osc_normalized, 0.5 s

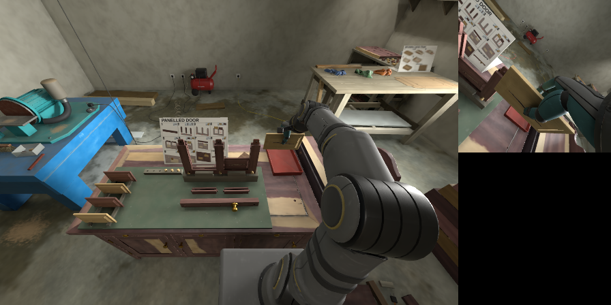R 519 -64 379, 0 0 -100, 100 0 0, 11, tips 14 29 104, 18 53 103, 3 52 102. Base. Head 0 45. Camera 21 156 806, 71 0 -71, 0 -100 0

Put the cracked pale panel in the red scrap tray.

[0.000, 0.005, 0.000, 0.000, 0.000, 0.000, 1.00, 0.000, 0.000, 0.000, 0.000, 0.000, 0.000, 0.000, 0.000, 0.000, -0.002, -0.255, 0.000, 0.000, 0.000]
